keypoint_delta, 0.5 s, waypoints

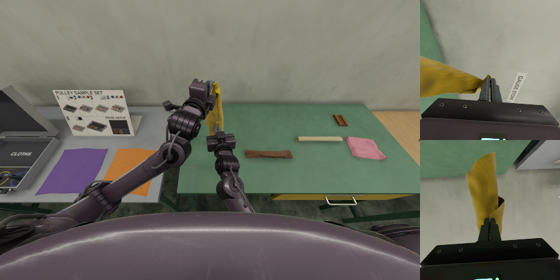R 30 493 397, -14 21 97, -99 0 -14, 2. L 0 297 429, 31 9 95, 2 -100 8, 2. Base. Head 0 56. Camera 1643, 0 83 56, 100 0 0

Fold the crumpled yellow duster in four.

R500500500496500499505500501 L500500500500504500500495501 B500500500
